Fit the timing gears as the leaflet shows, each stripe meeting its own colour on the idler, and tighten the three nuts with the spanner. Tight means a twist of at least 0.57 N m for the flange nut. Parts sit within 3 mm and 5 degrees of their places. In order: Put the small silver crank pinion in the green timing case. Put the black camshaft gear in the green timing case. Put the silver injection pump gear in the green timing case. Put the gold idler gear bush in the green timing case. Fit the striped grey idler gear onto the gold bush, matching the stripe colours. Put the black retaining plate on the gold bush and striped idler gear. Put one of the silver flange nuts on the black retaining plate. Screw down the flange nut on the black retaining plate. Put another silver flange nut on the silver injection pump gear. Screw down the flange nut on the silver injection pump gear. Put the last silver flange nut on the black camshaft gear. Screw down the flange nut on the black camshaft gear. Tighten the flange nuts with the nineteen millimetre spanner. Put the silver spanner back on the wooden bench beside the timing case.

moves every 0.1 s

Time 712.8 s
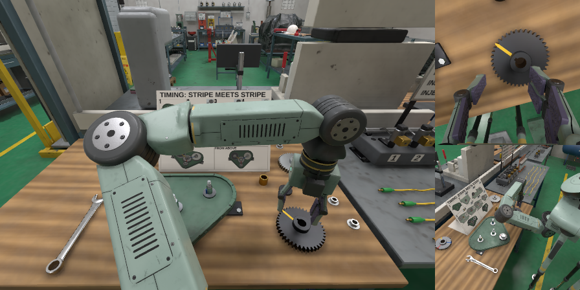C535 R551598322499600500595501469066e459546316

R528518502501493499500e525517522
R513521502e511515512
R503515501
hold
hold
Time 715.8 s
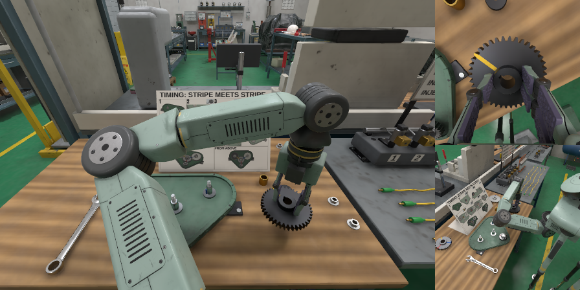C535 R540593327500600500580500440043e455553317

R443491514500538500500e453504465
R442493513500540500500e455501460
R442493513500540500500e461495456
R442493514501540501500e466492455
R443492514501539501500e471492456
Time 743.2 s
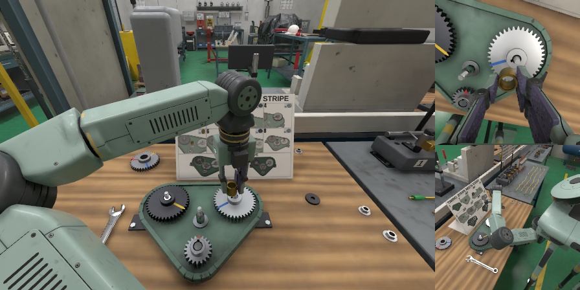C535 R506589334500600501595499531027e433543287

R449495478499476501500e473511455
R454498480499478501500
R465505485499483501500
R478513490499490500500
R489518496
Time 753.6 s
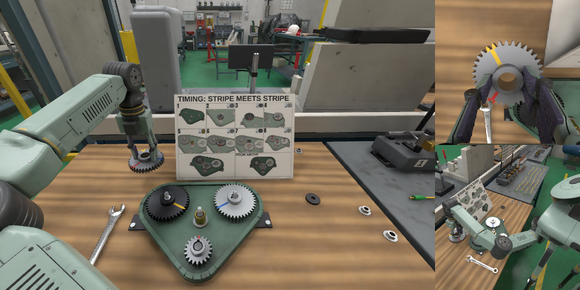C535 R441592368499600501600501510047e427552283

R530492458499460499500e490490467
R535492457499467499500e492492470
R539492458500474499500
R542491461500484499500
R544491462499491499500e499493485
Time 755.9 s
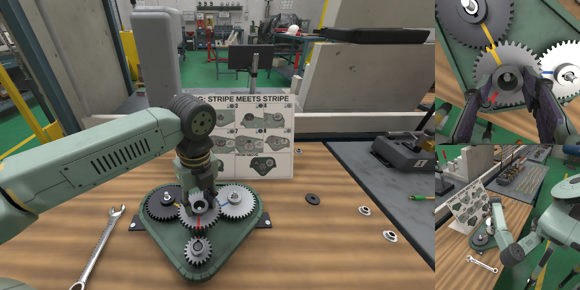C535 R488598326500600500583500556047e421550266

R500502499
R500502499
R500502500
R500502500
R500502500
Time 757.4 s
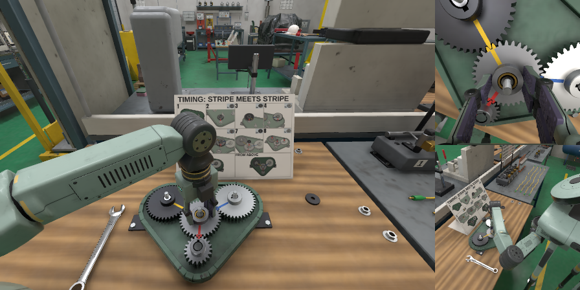C535 R488607326500600500583500556047e420553266

hold
R500497500
hold
hold
hold
R500496500
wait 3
R500497500500500500514
R500500500
hold
hold
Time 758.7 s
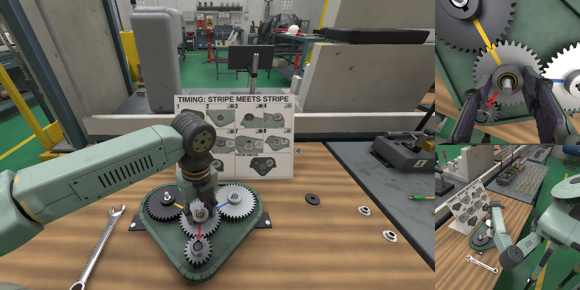C535 R487607326500600500583500556047e420553266

hold
hold
hold
hold
hold
R500494499
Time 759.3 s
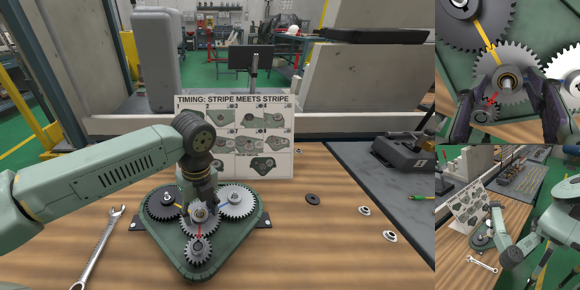C535 R487607326500600500583500556061e420553266

R500484499
R502473500
R505466501
R517472505500503500500
R533488509500507500500
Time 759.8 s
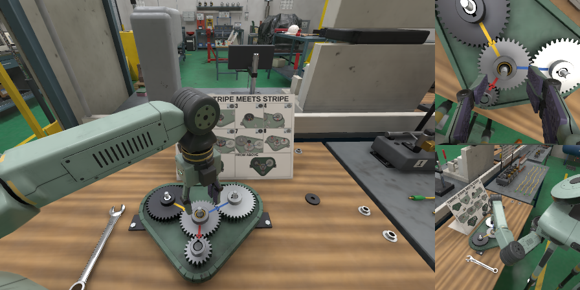C535 R491594327500600500584500555061e423547268

R547501512500510500500e520496548
R557505514500512500503e525506562
R561507515500513500500e532505563
R564507516500514500500
R564507516500514500500e544501555
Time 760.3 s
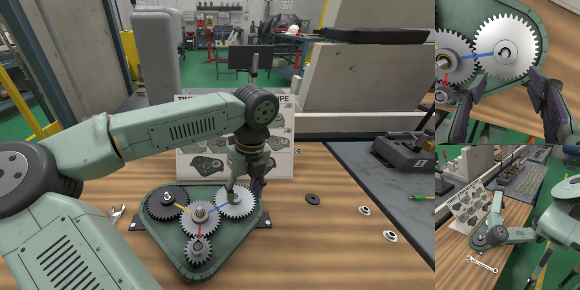C535 R520596334499600499593501536064e438546297

R562506515500513499500e546513555
R563507516501513499500e549514550
R563508516501513499500
R563507515501514499500
R562506516501514499503
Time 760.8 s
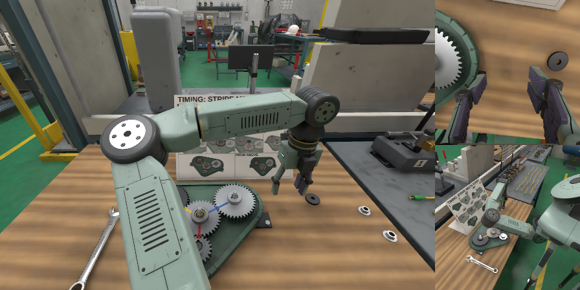C535 R552599342499600499599501512064e466549321

R558510515501512499503
R552516514501511499503
R538521510501508499503
R520524506501504499503
R506519503
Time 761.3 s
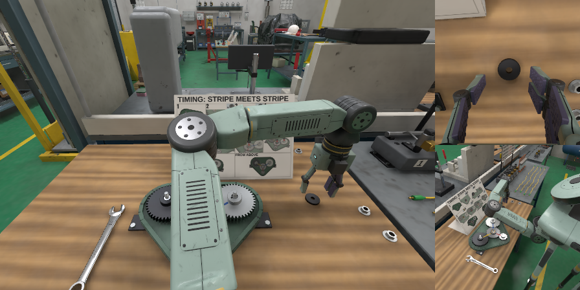C535 R575608348499600500600501496067e487553330

R500510501500501499500
hold
hold
hold
hold
R500505500500500500494
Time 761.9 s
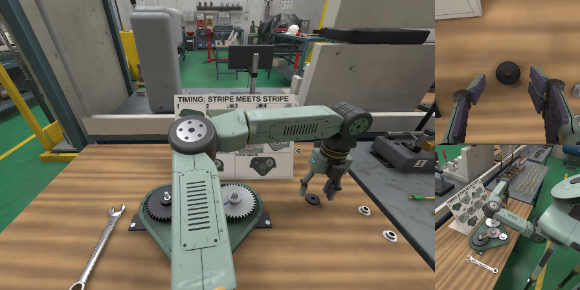C535 R575610348500600500600500495067e487555331

R501511500500500500490
R501515500
R500514500
R500508500
hold
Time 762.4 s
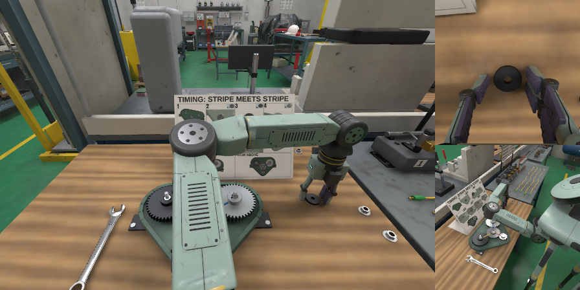C535 R576616348500600500600500495057e487557331

hold
R500500500500500500494
hold
hold
hold
R500500500500500500484
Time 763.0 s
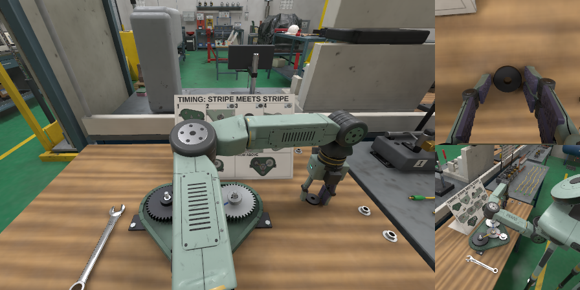C535 R576616348500600500600500495051e487557331

hold
hold
hold
hold
hold
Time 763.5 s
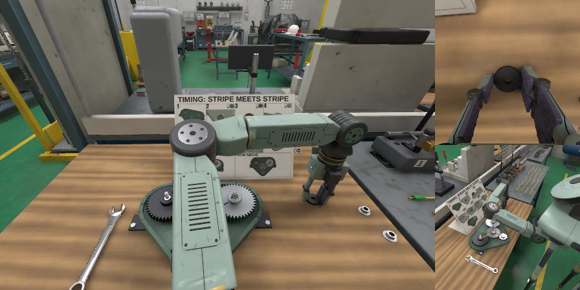C535 R576616348500600500600500495042e487557331

R500500500500500500490
hold
hold
hold
hold
hold
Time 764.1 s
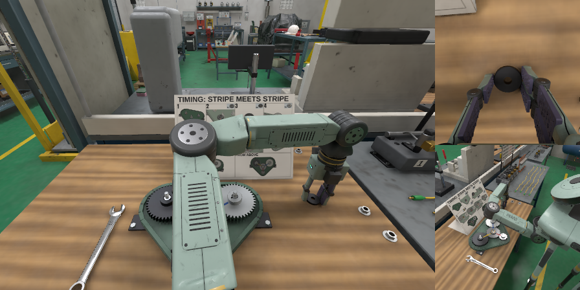C535 R576616348500600500600500495041e487557331

R499490500
R497478499
R486467496e488486493
R473463493e476487490
R459472491500501500500
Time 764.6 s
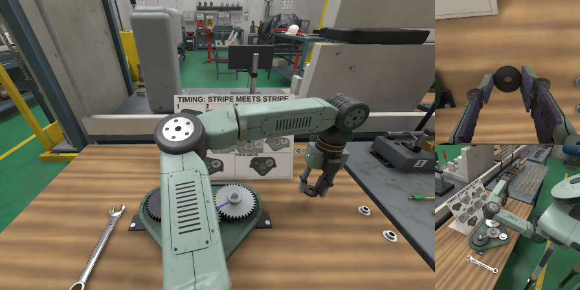C535 R568603346501600500600499495041e481553329

R450483488
R445491487499501501500
R445493487499501501500
R445494486499501501500
R445494486
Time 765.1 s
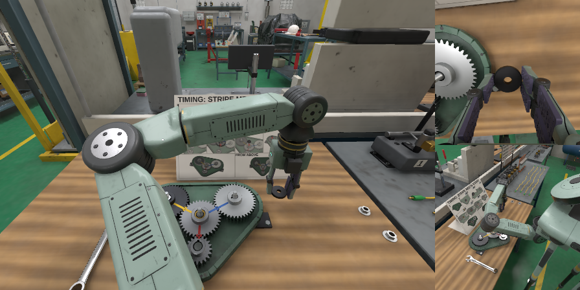C535 R540598339500600501600500493041e456551317

R443493486499501500500
R444493486499501500500e456512465
R444493486500501501500e459511462
R445494486499502501500e462499453
R445494486e465494447
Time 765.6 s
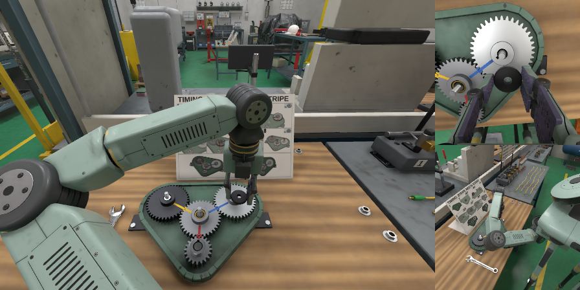C535 R510595332500600500600500490041e433555296

R445493487e470491443
R449494488500501501500e475497448
R453496489e481497451
R467504492e489495462
R483511496e494497478
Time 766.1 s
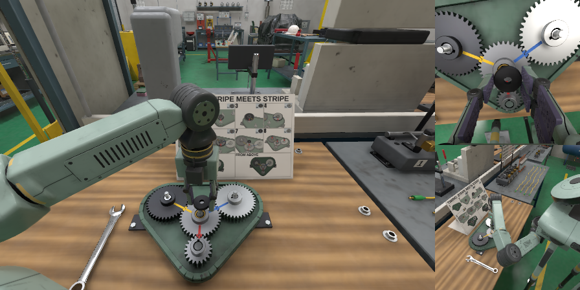C535 R488594326500600500599500489041e421553270

R494510499e497501492
Re499501498
hold
hold
R500500500
R500502499
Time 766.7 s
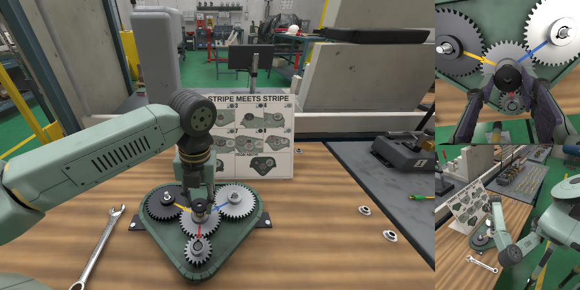C535 R487596326500600500599501489041e421553268

R500504499
R500505500
R500505500
R500505500
R500505500
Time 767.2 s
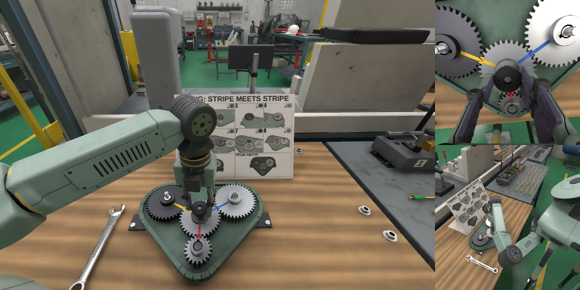C535 R487598326499600500599501489041e420554268

R500505500
R500505500
R500505500
R500505500
R500505500
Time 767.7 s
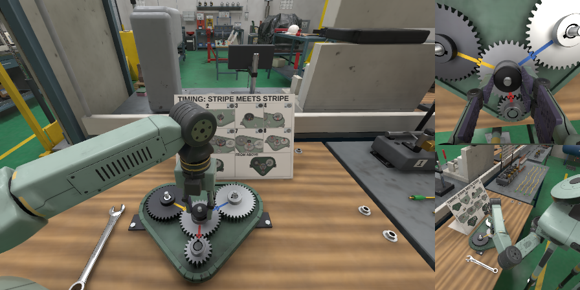C535 R487601326500600500599500489041e420555268

R500505500
R500505500
R500505500
hold
hold
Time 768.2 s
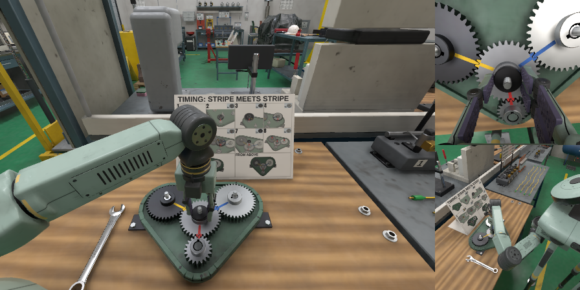C535 R487603326500600500599500489041e420556268

R500501500500500500515
hold
hold
hold
hold
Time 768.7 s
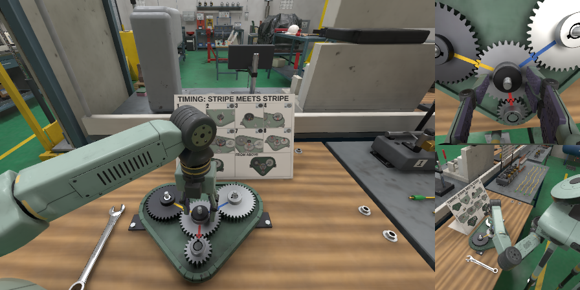C535 R487603326500600500599500489057e419556268

hold
R500499500
R500490500
R500480500
R500475500
R500477500
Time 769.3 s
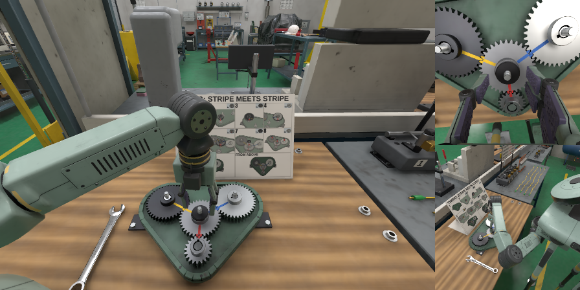C535 R487595326500600500599500489057e420553268

R500486500
R500495500
hold
hold
hold
B500498500
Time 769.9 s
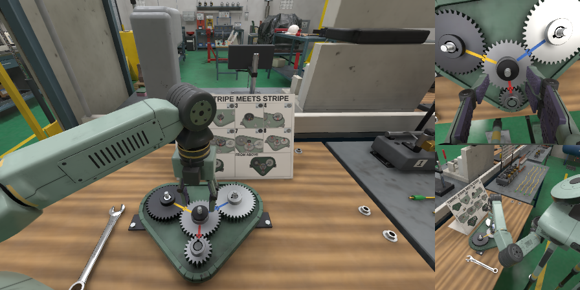C535 R487593326500600500599500489057e421551268

B501494501
B502490502
B502485503
B503481504
B504477505
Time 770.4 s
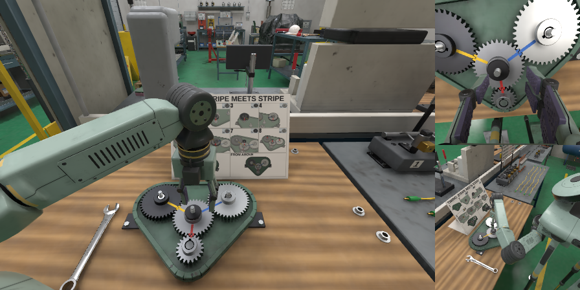C535 R487593326500600500599500489057e420551268

B504474505
B504471506
B505467506
B506464507
B507462508
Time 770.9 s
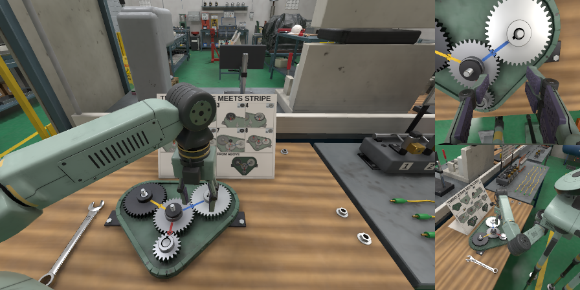C535 R487593326500600500599500489057e419551268

B507460508
B507458508
B507456509
B507455509
B507455509
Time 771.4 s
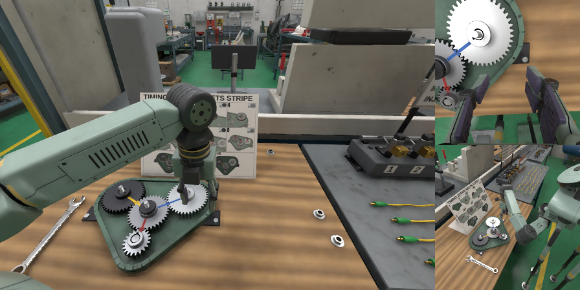C535 R487593326500600500599500489057e419551268

B507454509
B507454509
B507455509
B508456509
B507458509
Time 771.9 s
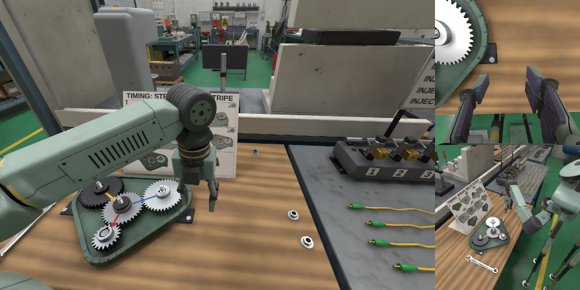C535 R487593326500600500599500489057e419551268

B507460508
B506461508
B506464507
B505467506
B505470506
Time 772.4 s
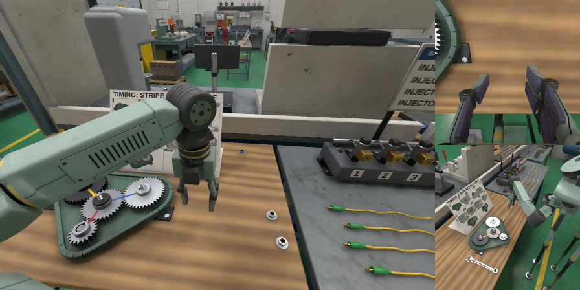C535 R487593326500600500599500489057e420551268

B504473505
B504477505
B503482504
B502486503
B501489502
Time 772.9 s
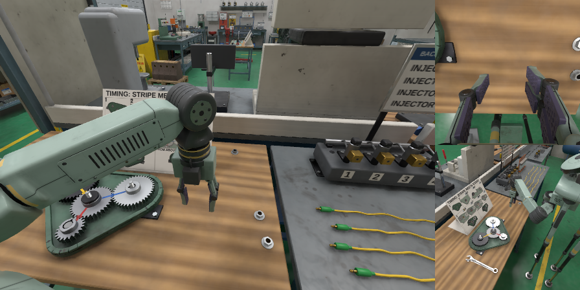C535 R487593326500600500599500489057e421551268

B501493501
hold
hold
hold
hold
hold
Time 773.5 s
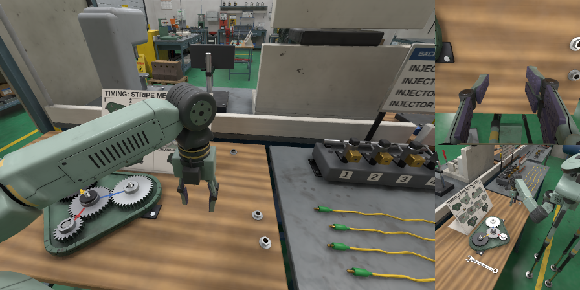C535 R487593326500600500599500489057e421551268

R502491499
R507484498500500500497
R520490494
R533501490500499500492
R545511486
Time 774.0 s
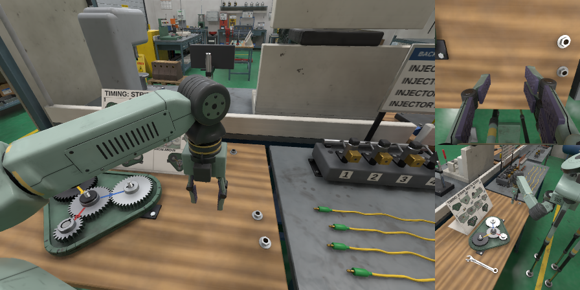C535 R495589324500600500599500490050e424547271

R553516484500498500494e516497538
R556519483499498499500e520501546
R555520484499498499496e524506551
R550523485e526507548
R542528487500499499500e526517547
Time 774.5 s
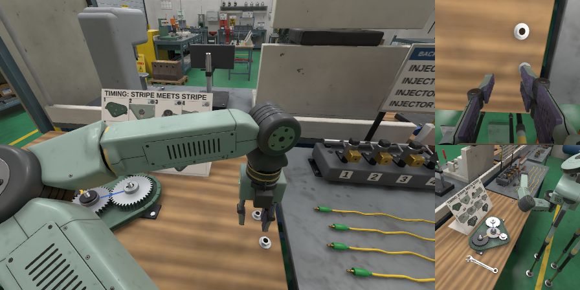C535 R523599315499600500600501493041e436546294

R527528492e516519533
R512524496e506514516
R503514499e500507504
R501505500
R500501500
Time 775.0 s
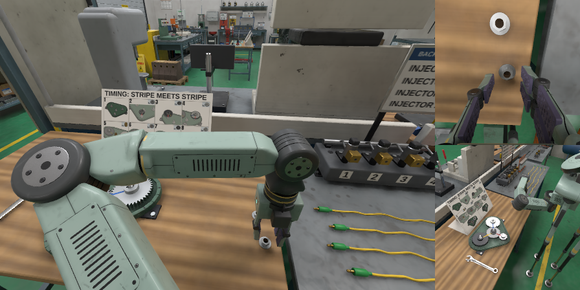C535 R530609313500600500600500493041e441551304

hold
R499501500500500500495
R499505500
R499510500500501500490
R500513500500502500500
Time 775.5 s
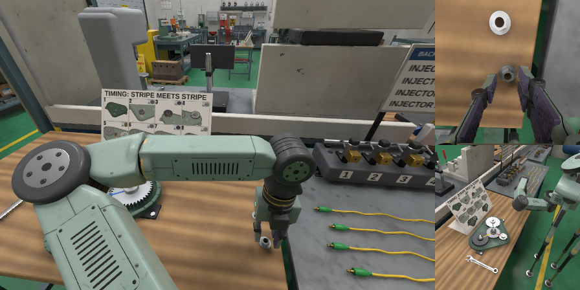C535 R530612313500600500600500492030e440552304

R500512500
R500508500
hold
R500500500
R500499500500500500496
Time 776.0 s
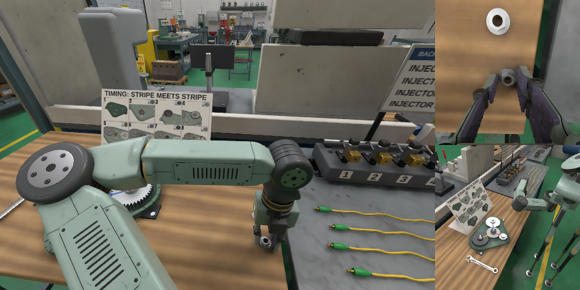C535 R530615313500600500600500492030e440554304

hold
R500500500
R500500500500500500489
hold
hold
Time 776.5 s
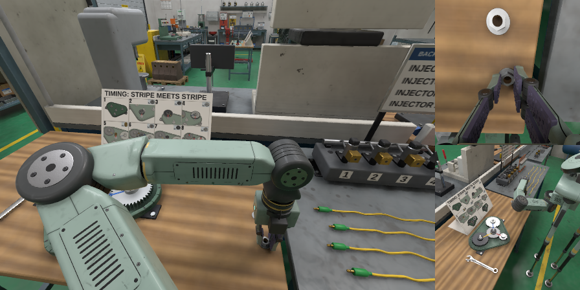C535 R530615313500600500600500492019e440554304

hold
hold
R500500500500500500495
hold
hold
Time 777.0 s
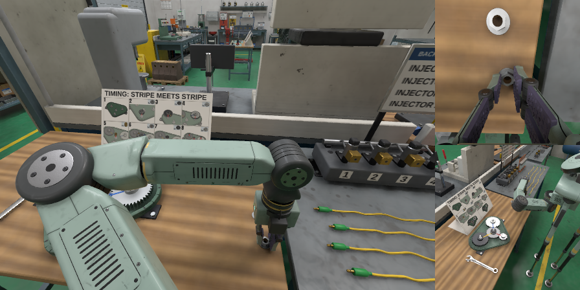C535 R530615313500600500600500492018e440554304

R499490501
R495480501500498500500
R484475504500491500500
R470477506500484500500
R457484509500477500500
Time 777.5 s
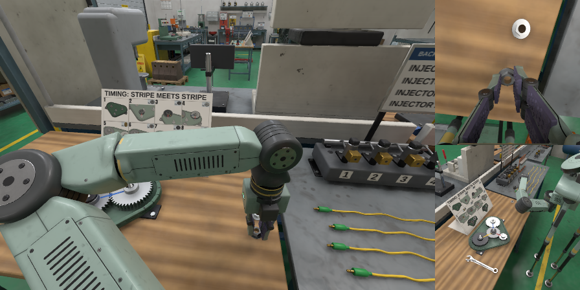C535 R521605315501600500600499508018e435551296

R448490511500472500500e468505451
R445493512500470501500e471507450
R443493512500470501500
R443493511500470501500
R442493512500469501500
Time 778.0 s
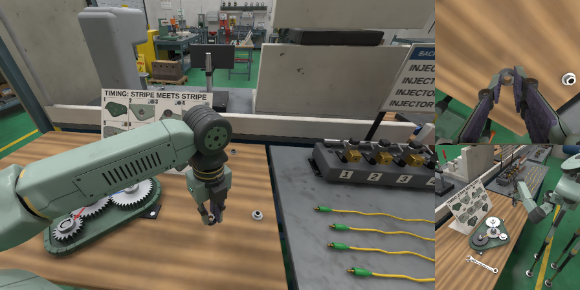C535 R492601321501600500581499558018e421554270

R443494512500470501500
R444494512500470501500
R443493512500469501500
R444493512500470501500
R444493512500470501500
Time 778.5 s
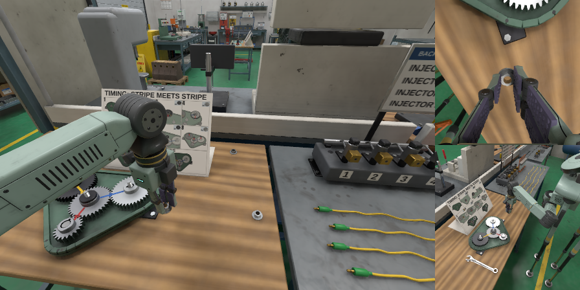C535 R462597327501600500539500592018e418553251

R444494512500470501500e500497485
R443493513500470501500
R444494512500470501500
R444494512500470501500
R444493512501470501500
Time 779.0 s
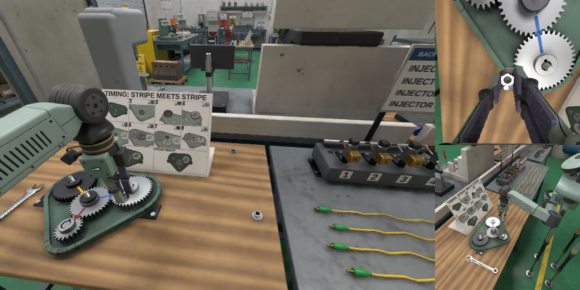C535 R433594333501600500485501599018e418551245

R443493513500469501500
R444493513500470501500
R450495512500473501500
R459497510501478502500
R473505507501485502500
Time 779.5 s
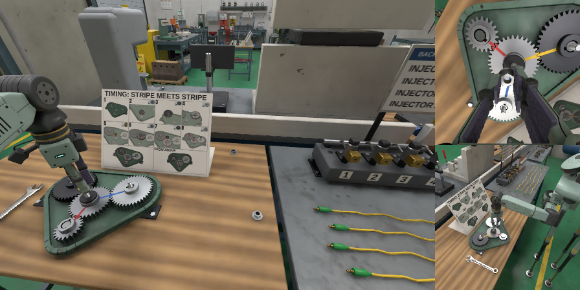C535 R407591338501600500441500581018e420548250

R486512505500492501500
R495511503
hold
hold
R501500500
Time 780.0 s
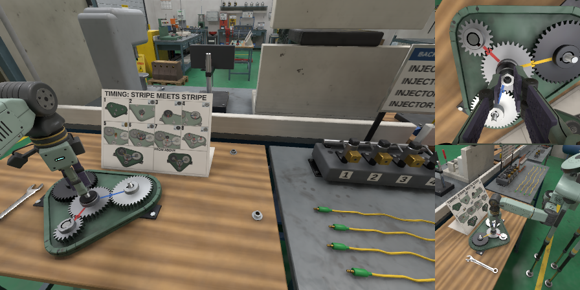C535 R405595339500600500438500578018e419549251

hold
R501502501
R502503502
R502505502
R501506501
R500506500
